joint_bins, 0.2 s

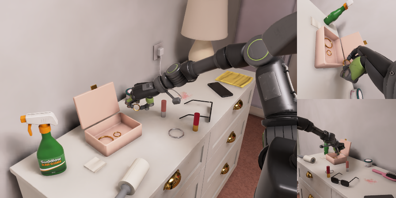R joints 160 39 -14 94 32 -20 -100, 570 -340 101, 33 -12 -94, 85 47 24, 14, tips 18 30 97, 21 70 98, 6 50 64, -12 47 58, -26 45 53. Torso joints 653. Camera 189 468 652, 33 -80 -50, -92 -38 1

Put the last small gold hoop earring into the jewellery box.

126 119 131 125 125 106 119 32 128 128 128 128 128 128 128 128 127 128 128 128 128 128 128 127
